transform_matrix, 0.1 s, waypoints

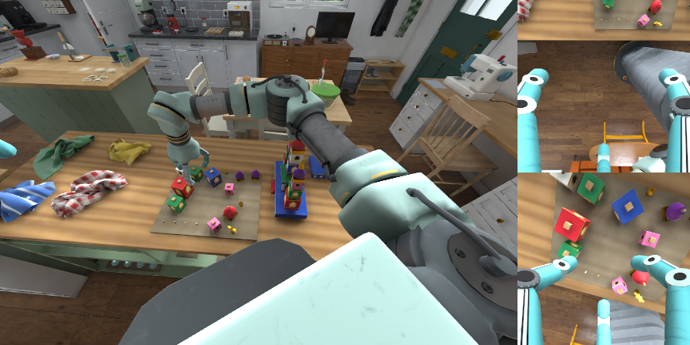R 555 4 212, 9 5 -99, -70 -70 -10, 76, tips 0 -46 147, 40 23 146, -40 23 146. L 371 261 532, 0 0 -100, 0 -100 0, 142, tips 0 82 147, 71 -41 147, -71 -41 147. Base. Head -26 49. Camera 97 -32 670, 58 -28 -76, -44 -90 0
right matrix: 0.704 -0.704 0.094 0.555 -0.709 -0.704 0.045 0.004 0.034 -0.098 -0.995 0.212; gripper: 0.076; thumb: 0.000 -0.046 0.147; index: 0.040 0.023 0.146; middle: -0.040 0.023 0.146
left matrix: 1.000 0.001 -0.002 0.371 0.001 -1.000 -0.002 0.261 -0.002 0.002 -1.000 0.532; gripper: 0.142; thumb: 0.000 0.082 0.147; index: 0.071 -0.041 0.147; middle: -0.071 -0.041 0.147
base: 0.000 0.000 0.000
head: -0.452 0.862

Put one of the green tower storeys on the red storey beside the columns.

right matrix: 0.701 -0.705 0.109 0.568 -0.712 -0.700 0.049 0.085 0.042 -0.112 -0.993 0.153
left matrix: 1.000 0.002 -0.001 0.371 0.002 -1.000 -0.002 0.260 -0.001 0.002 -1.000 0.532
head: -0.433 0.859
